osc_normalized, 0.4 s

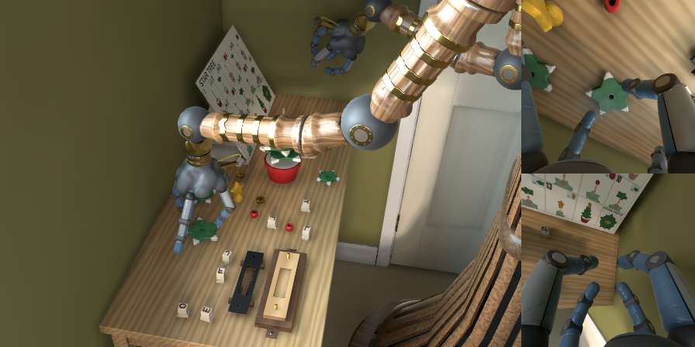R 597 -417 223, 60 -20 -78, -31 -95 1, 51, tips 0 -35 179, 35 0 179, 0 35 179, -35 0 179. L 677 227 47, 0 0 -100, -100 -7 0, 65, tips 0 43 179, 146 0 157, 0 -42 179, -144 0 160. Base. Camera 69 1177 1034, 34 -72 -60, -91 -42 0

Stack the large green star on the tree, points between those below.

[0.003, 0.000, -0.002, 0.000, 0.000, 0.000, 0.47, 0.000, 0.000, 0.000, 0.000, 0.000, 0.000, 0.000, 0.000, 0.000, 0.000, 0.000, 0.000, 0.000, -0.006, -0.007, 0.000, 0.000, 0.000, 0.34, 0.000, 0.000, 0.000, 0.000, 0.000, 0.000, 0.000, 0.000, 0.000, 0.000, 0.000, 0.000, 0.000, 0.000, 0.000]
